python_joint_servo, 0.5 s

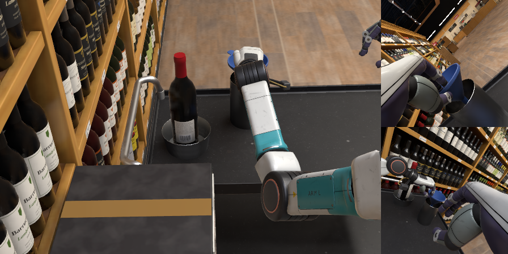R joints 118 17 -134 89 -132 -9 -95, 586 101 236, 6 45 -89, 61 69 39, 30, tips 15 25 122, 24 70 123, 6 70 123, -8 32 78, -18 32 70. L joints 36 22 3 74 32 -42 -21, 725 375 112, 54 7 -84, -84 10 -53, 0, tips 15 -43 121, 22 -57 121, 6 -54 122, -8 -29 64, -17 -32 56. Torso joints 518. Camera -492 470 876, 79 5 -61, 3 -100 -5
right.servo_j([2.066, 0.291, -2.344, 1.551, -2.310, -0.153, -1.662])
right.gripper.move(0.030)
right.move_thumb(0.015, 0.025, 0.122)
right.move_index(0.024, 0.070, 0.123)
right.move_middle(0.006, 0.070, 0.123)
right.move_ring(-0.008, 0.032, 0.078)
right.move_little(-0.018, 0.032, 0.070)
left.servo_j([0.629, 0.390, 0.052, 1.283, 0.551, -0.737, -0.365])
left.gripper.move(0.000)
left.move_thumb(0.015, -0.043, 0.121)
left.move_index(0.022, -0.057, 0.121)
left.move_middle(0.006, -0.054, 0.122)
left.move_ring(-0.008, -0.029, 0.064)
left.move_little(-0.017, -0.032, 0.056)
torso.move(0.518)

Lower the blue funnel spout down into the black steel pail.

right.gripper.move(0.031)
right.move_index(0.024, 0.069, 0.123)
right.move_middle(0.007, 0.070, 0.122)
right.move_ring(-0.008, 0.031, 0.078)
left.servo_j([0.602, 0.384, 0.040, 1.222, 0.586, -0.651, -0.409])
left.move_thumb(0.015, -0.069, 0.106)
left.move_index(0.021, -0.048, 0.117)
left.move_middle(0.005, -0.036, 0.112)
left.move_ring(-0.008, -0.029, 0.062)
left.move_little(-0.016, -0.031, 0.057)
